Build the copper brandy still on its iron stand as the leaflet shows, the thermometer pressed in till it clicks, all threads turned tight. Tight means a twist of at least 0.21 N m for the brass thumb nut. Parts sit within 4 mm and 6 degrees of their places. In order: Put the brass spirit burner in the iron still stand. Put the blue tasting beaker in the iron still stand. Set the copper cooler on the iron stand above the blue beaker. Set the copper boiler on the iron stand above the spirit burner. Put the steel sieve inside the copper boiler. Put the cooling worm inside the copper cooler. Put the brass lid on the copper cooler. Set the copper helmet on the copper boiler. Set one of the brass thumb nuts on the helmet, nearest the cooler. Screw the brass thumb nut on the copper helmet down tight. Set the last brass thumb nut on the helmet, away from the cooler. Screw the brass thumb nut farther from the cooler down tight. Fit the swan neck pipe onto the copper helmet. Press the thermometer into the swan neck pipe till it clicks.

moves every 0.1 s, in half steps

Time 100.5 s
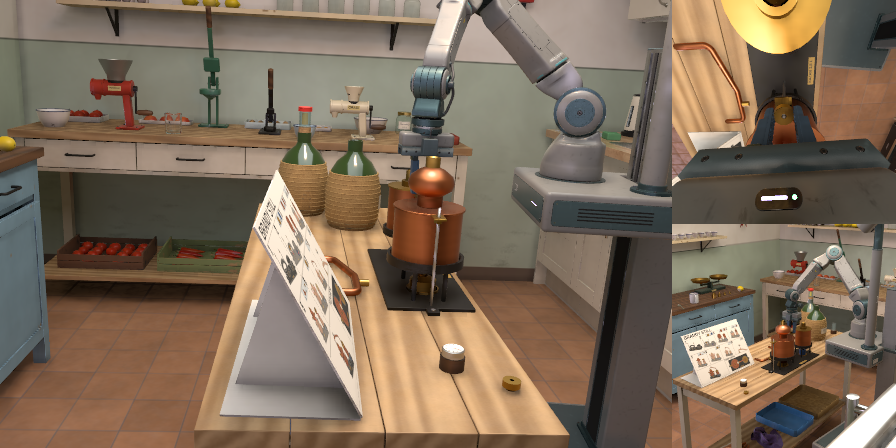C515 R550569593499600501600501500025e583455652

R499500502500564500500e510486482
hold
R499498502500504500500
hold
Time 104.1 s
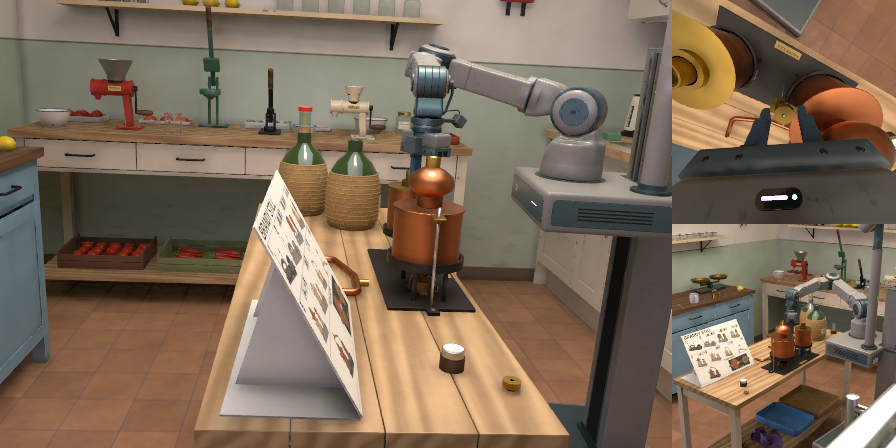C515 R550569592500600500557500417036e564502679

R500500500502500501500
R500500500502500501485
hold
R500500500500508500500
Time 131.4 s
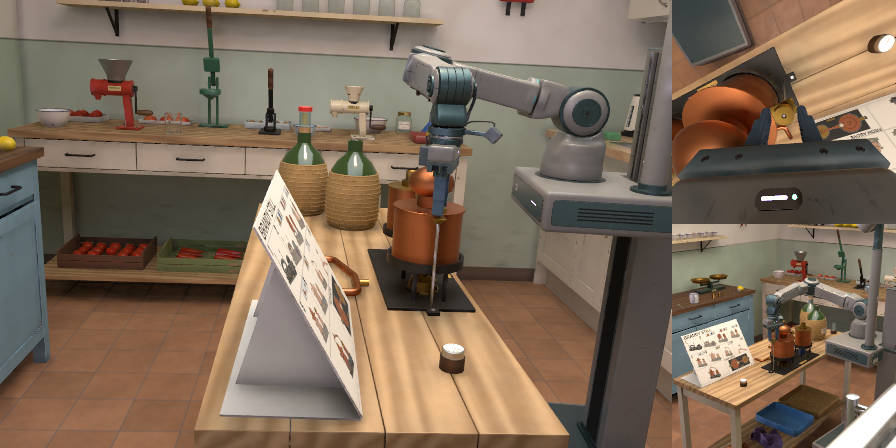C515 R552569547499600500483500401036e553505634

R500500500500386500500
R500500500500394500500e497516500
R500500500500434500500
hold
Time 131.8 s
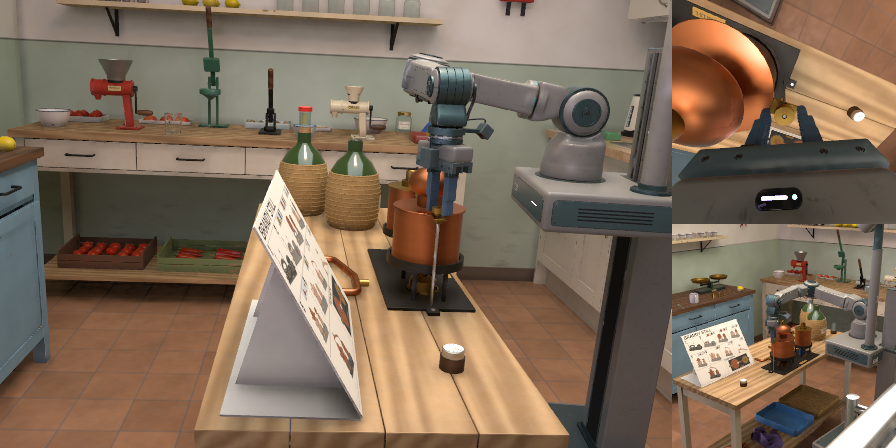C515 R552569546500600500551500414036e553508634

hold
hold
R502500501500500500486
R502500501503508500500
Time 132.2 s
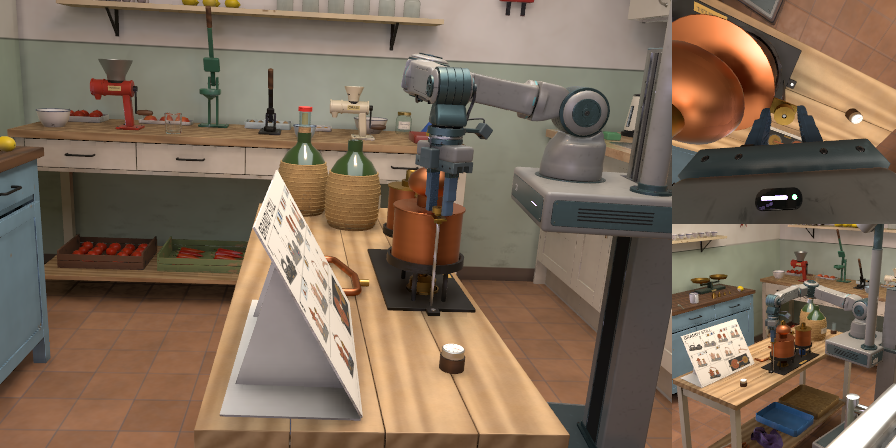C515 R552569546500600500552500415028e553508634

R502498501502548501500
R500500500500590500500e502490501
R500500500500608500500
R499500502500612500500e503484500
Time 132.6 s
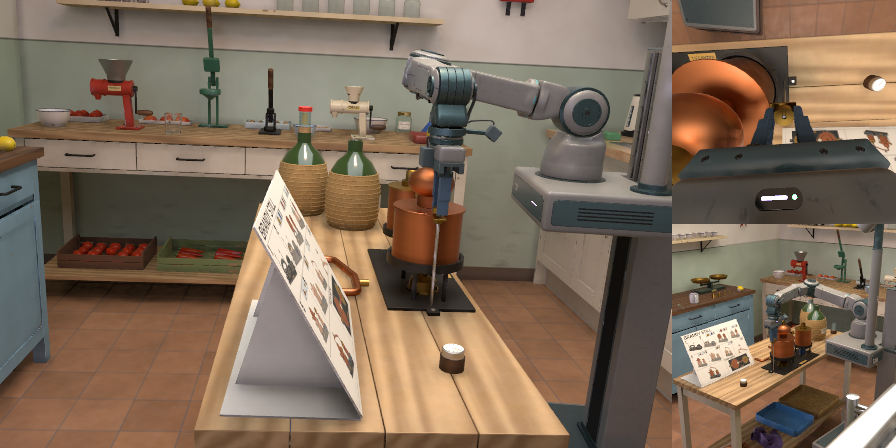C515 R552569546500600501500501400026e553506634

R499500502500614500500
R499500502500614500500e504482501
R499500502500614500500
R499500502500614500500e506478499
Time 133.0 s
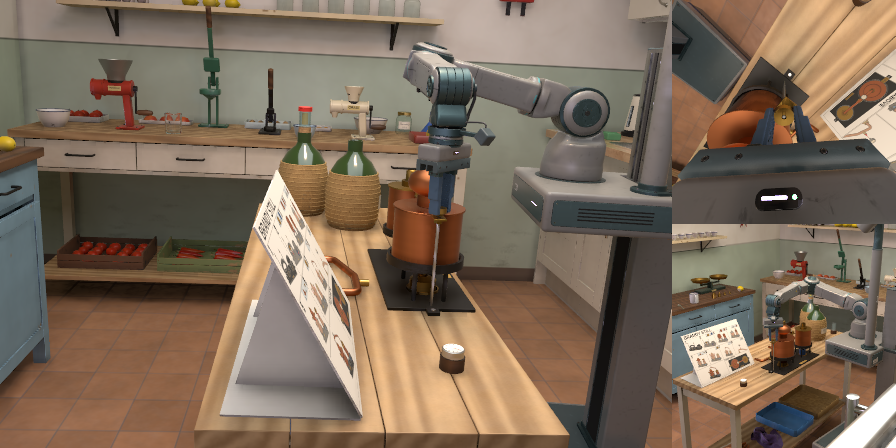C515 R552569546500600500424500435025e554501634

R499500502502612501500
R499500502502612501500e505480497
R499500502500614500500
R499500502500614500500
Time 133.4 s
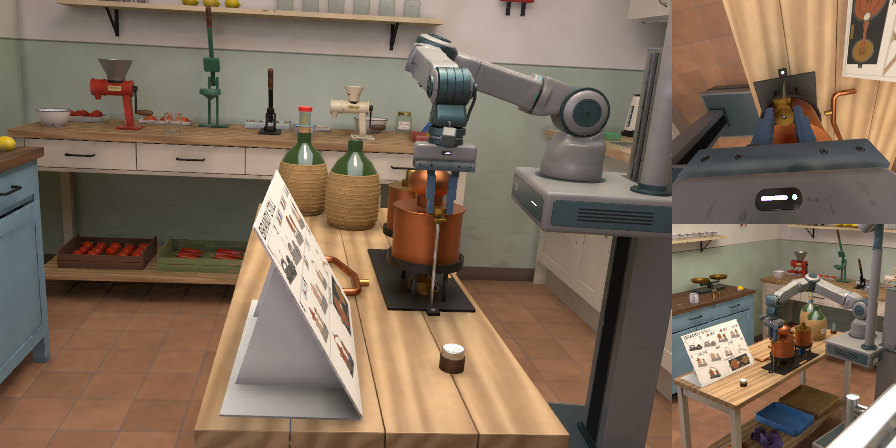C515 R552569546500600500401500513025e556497633

R499500502502614501500e509472495
R500500503502614501500
R500500503500614500500e509474495
R500500503500612500500
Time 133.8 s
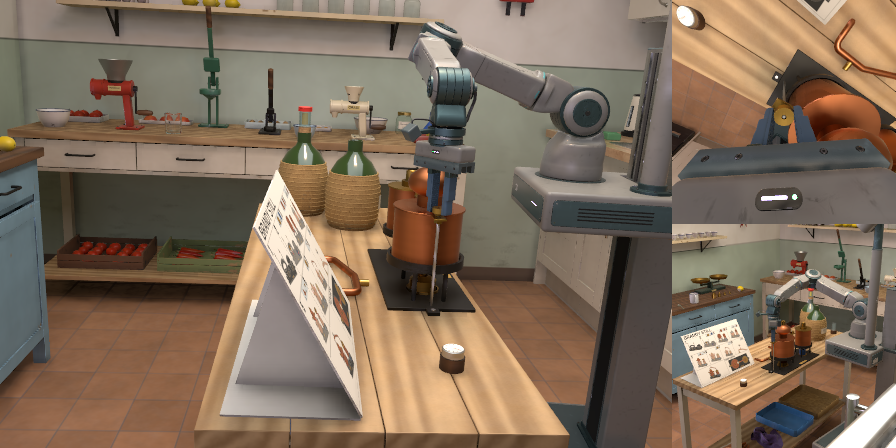C515 R552569546500600500445500583025e558491632

R500500503501612498500
R502500501501614498500e512472489
R502500501502614501500
R502500501500614500500e516470487
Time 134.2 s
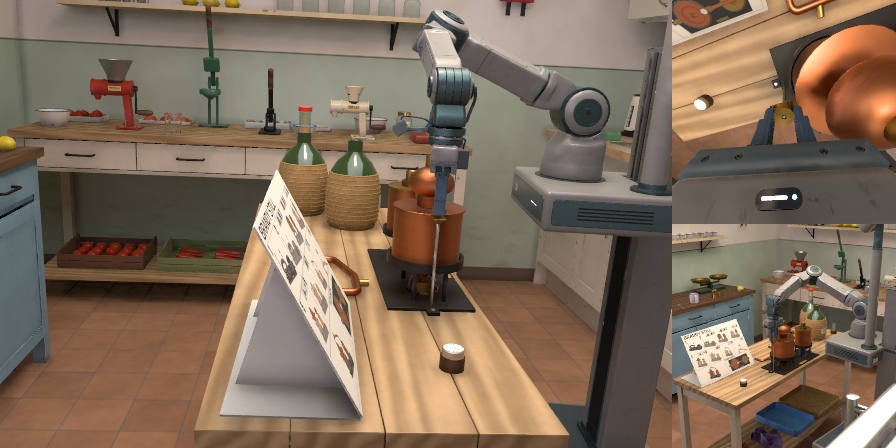C515 R552569546499600500526500596025e560484630

R502500501500614500500
R500500500501612498500
R500500500501612498500e517470483
R500500500500606500500
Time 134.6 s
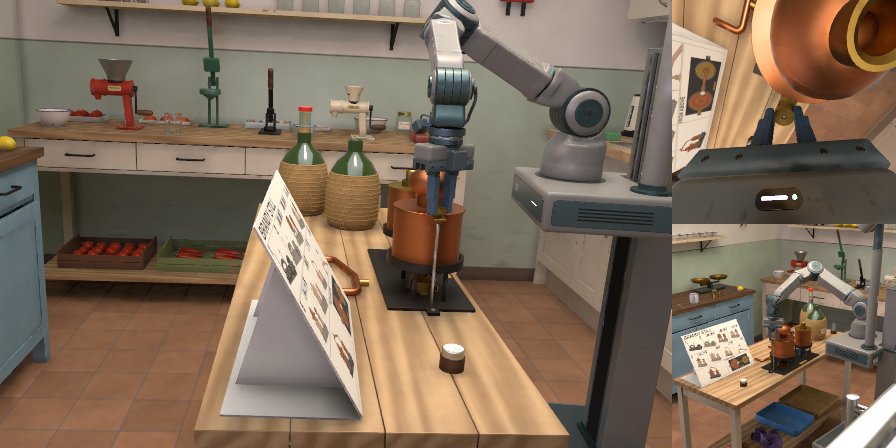C515 R552569547499600500590500544025e564477627

R500500500500566500500
R500500500500524500500
hold
hold
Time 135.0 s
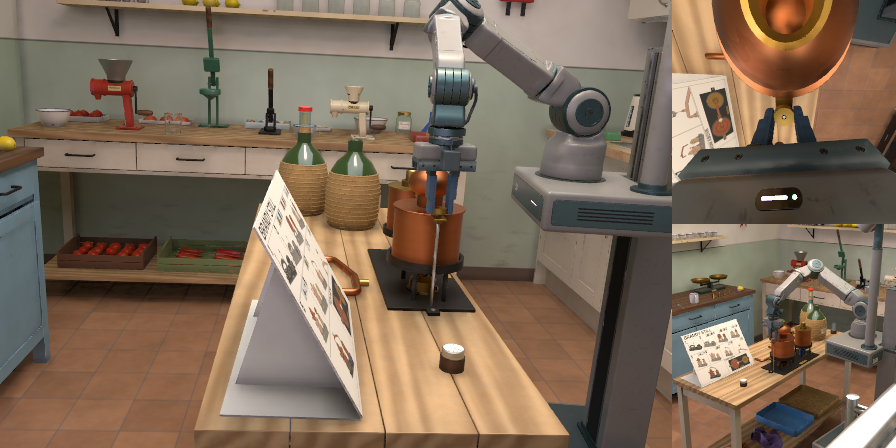C515 R552569547499600500599501516025e566474625

R500500500501500498511
R500500500501492498500
R500500500500454500500e489518507
R500500500500412500500
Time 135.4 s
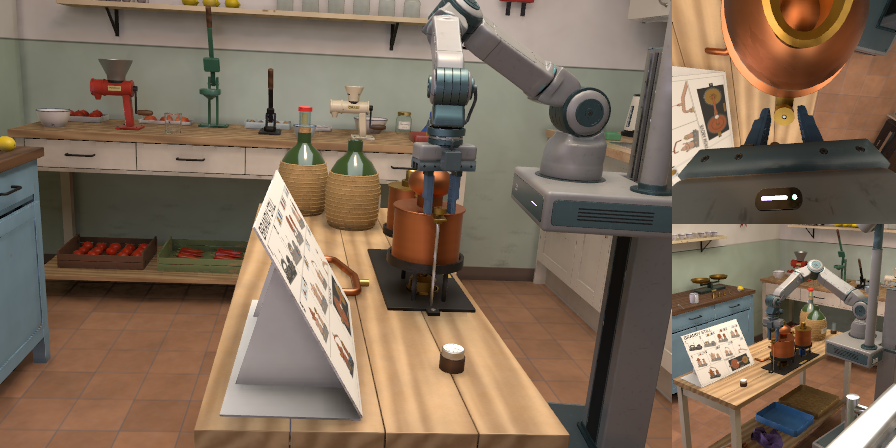C515 R552569546500600501595500530036e565476626

R499500502500390500500
R500500500499386502500e480534517
R502500501499386502500
R499500502500388500500
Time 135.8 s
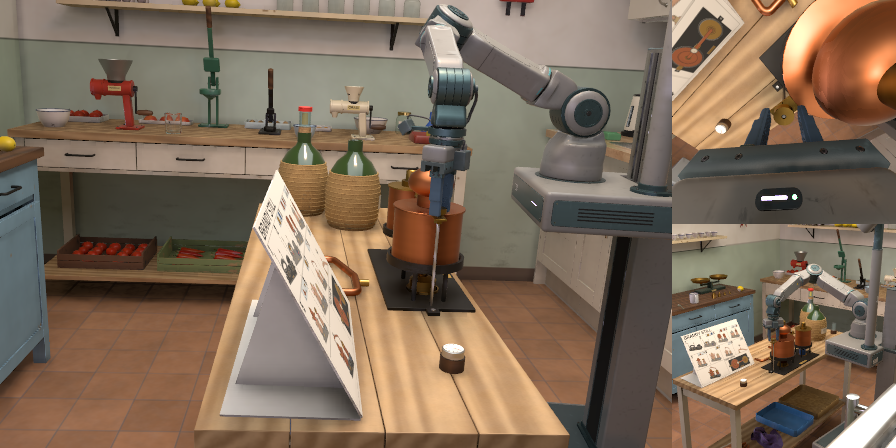C515 R552570547499600500542500591036e561483629

R500498500500388500500e484532510
R501500498500388500500
R500500500500388500500
R500500500500388500500e488532508
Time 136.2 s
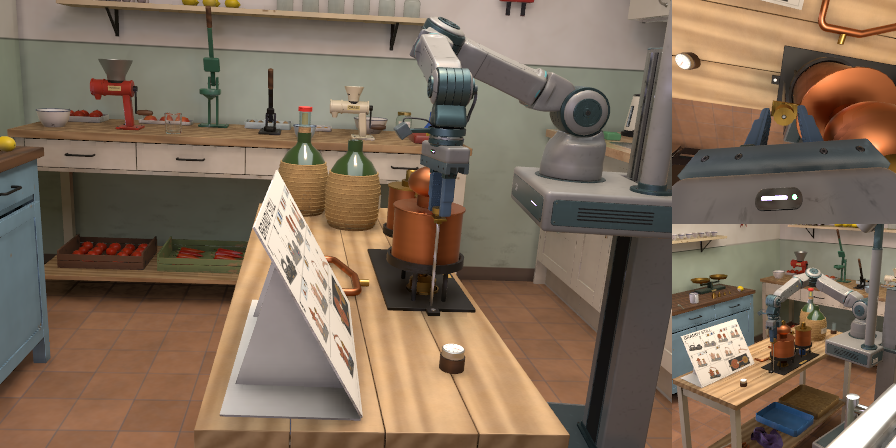C515 R552569546499600500460499592036e558489631

R500500500500388500500
R499500502500388500500
R500498500500386500500e491528505
R502500501500386500500
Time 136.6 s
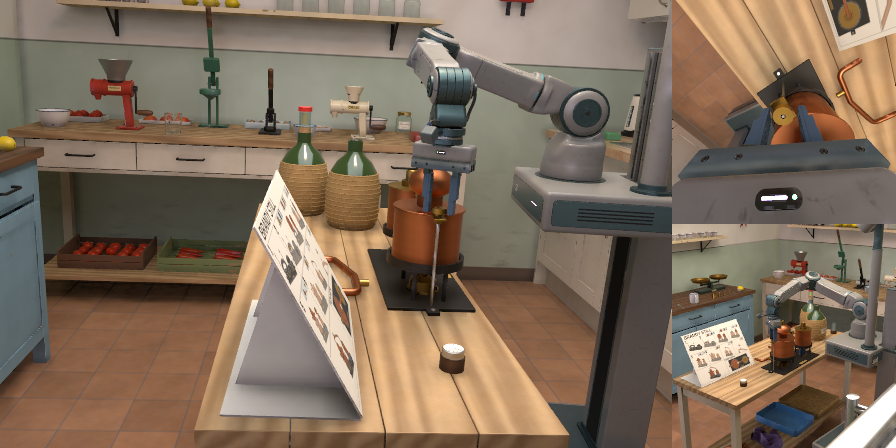C515 R552569546499600500405499531036e556496633

R500502500500388500500
R500500500500388500500e493524502
R500500500500388500500
R500500500500388500500e493526505
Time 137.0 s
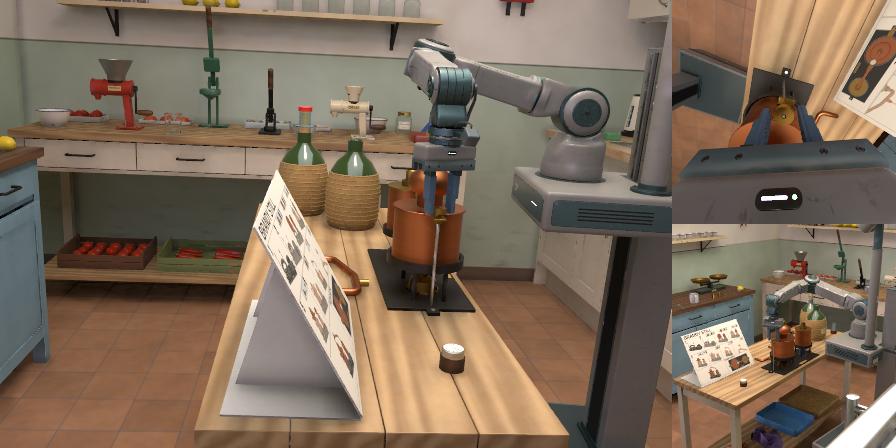C515 R552569546500600500414500450036e554501634

R500498500500386500500
R500500500500386500500
R499500502500388500500e496520502
R502500501500388500500
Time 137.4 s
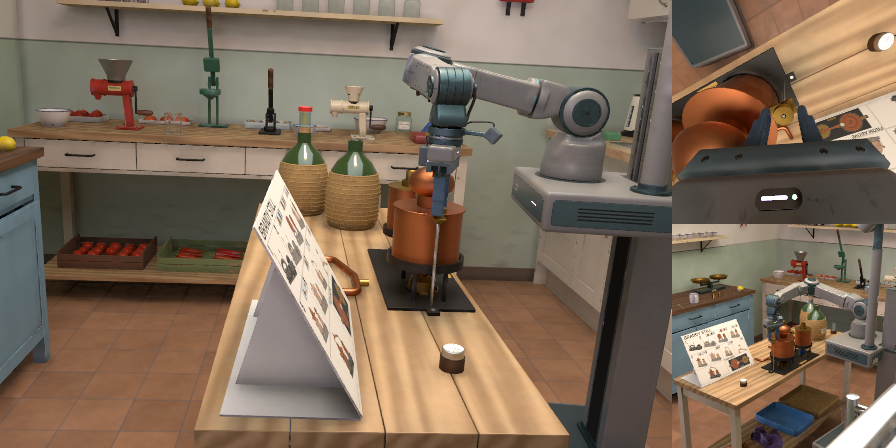C515 R552569546500600500481500402036e553505634

R500500500500388500500e496522499
R500500500500388500500
R500500500500388500500
R502498501502394501500e498512499
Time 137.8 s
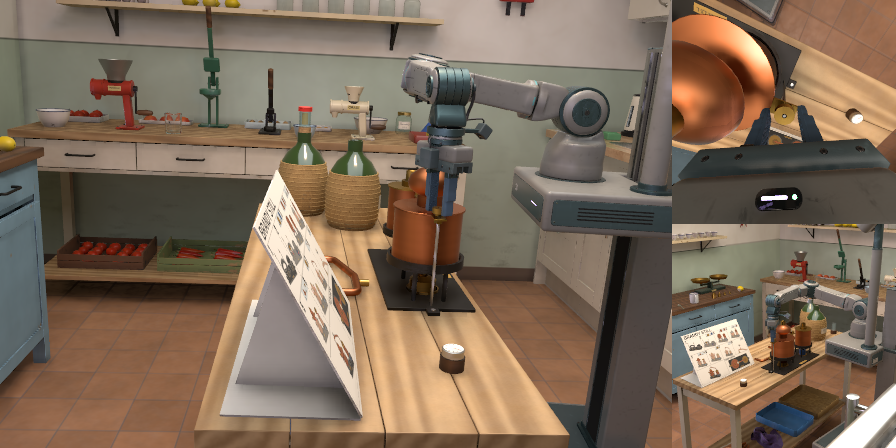C515 R552569546500600500560500420036e553508634

R502498501502434501500
R500500500500476500500
hold
R500500500
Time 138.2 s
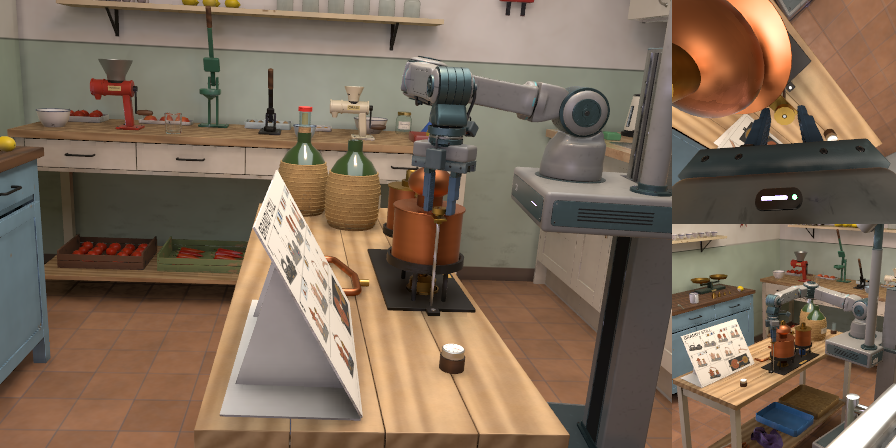C515 R552569546500600501581501442036e553510634

R500500500500502500485
hold
R500500500500510500500
R500502500500548500500
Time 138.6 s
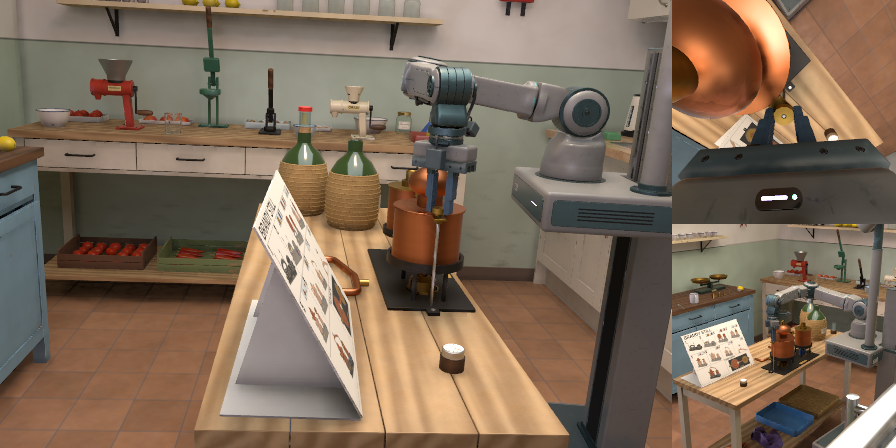C515 R552569546500600501579501439025e553510634

R500502500500588500500e501490498
R500500500500608500500
R500500500500612500500e503486500
R500500500500612500500
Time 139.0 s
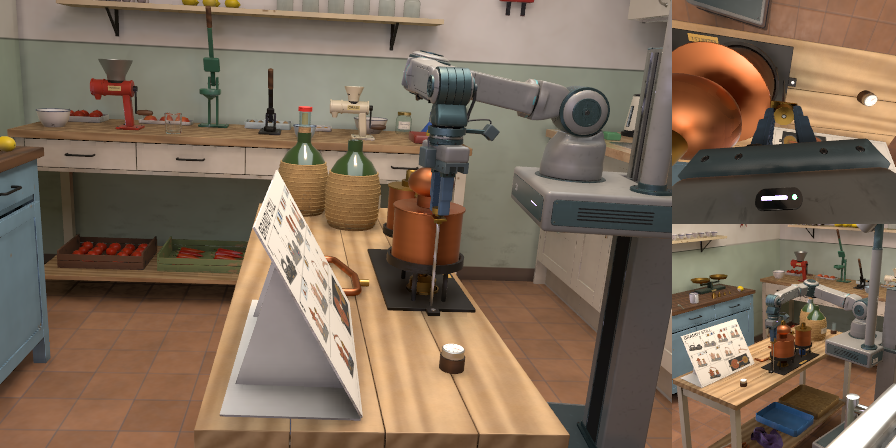C515 R552569546500600501518501402025e553507634

R499500502500612500500e503486500
R499500502500612500500
R499500502500612500500e503484500
R500500500500614500500
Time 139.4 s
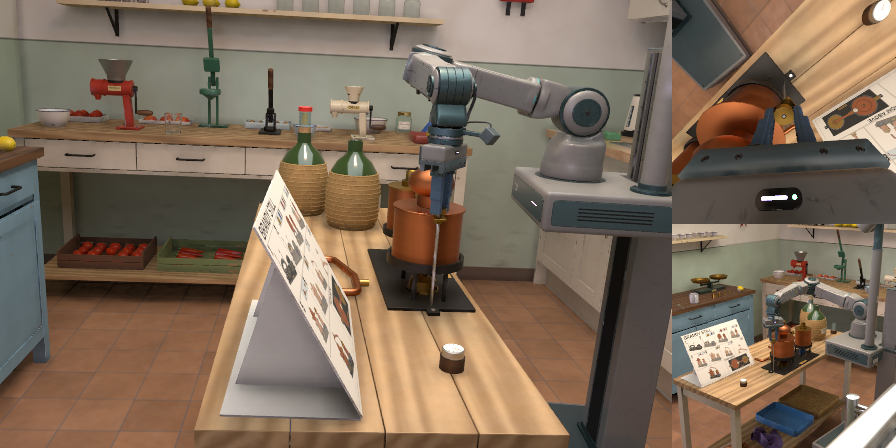C515 R552569546500600500439500421025e554503634

R500500500500614500500
R500500500500612500500e505480497
R499500502500612500500
R499500502500614500500e507478498
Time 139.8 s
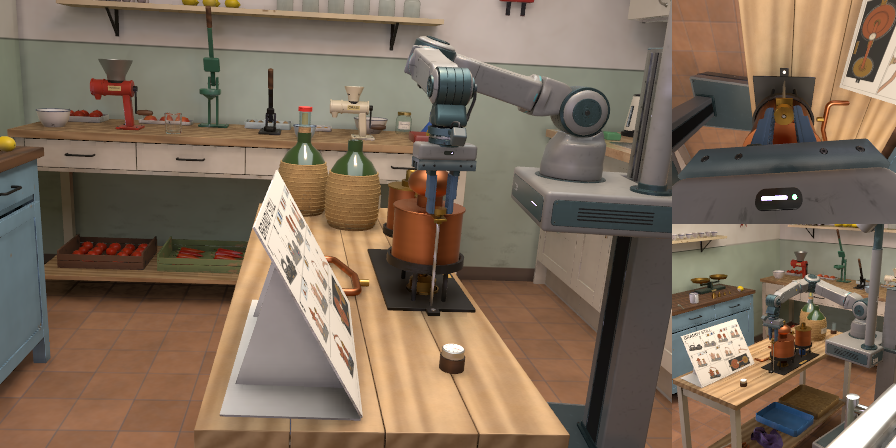C515 R552569546500600500400500494025e555498633

R499500502500614500500
R500500500500612500500e507478495
R500500500500612500500
R500500500500614500500
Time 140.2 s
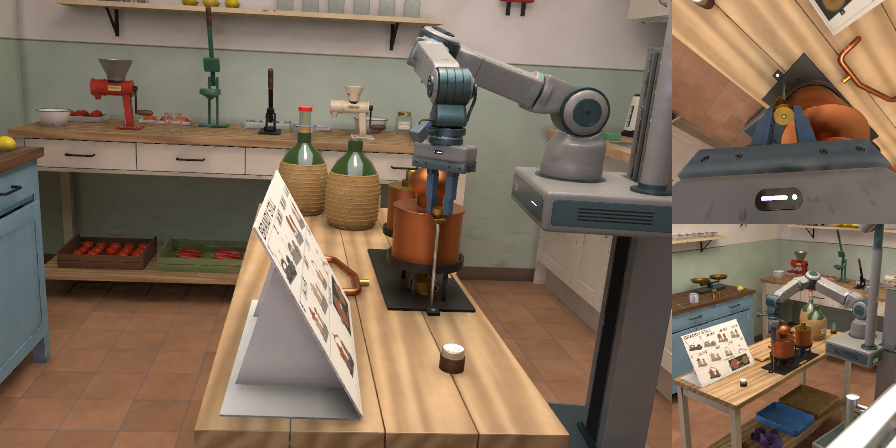C515 R552569546500600500429500571025e557493632

R499500502500614500500e510474490
R499500502500612500500
R499500502500612500500
R499500502500612500500e513472490
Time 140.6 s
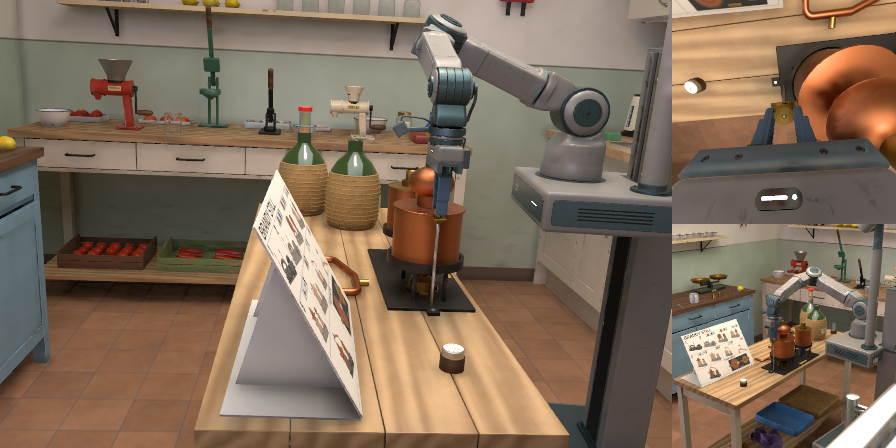C515 R552569546499600500506500600025e560486631

R499500502500612500500
R499500502501614498500
R500500500501614498500e517470486
R500500500500614500500
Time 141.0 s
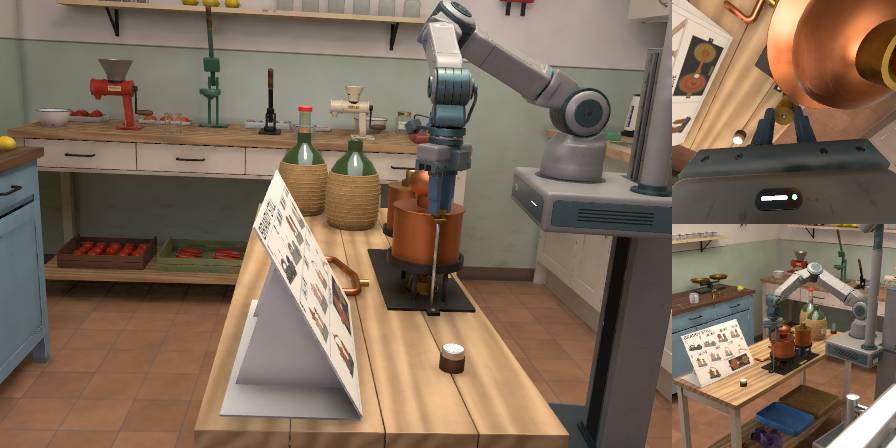C515 R552569546500600500579500561025e563480628

R500500500500606500500
R500500500500566500500e509484489
hold
R499500502500504500500
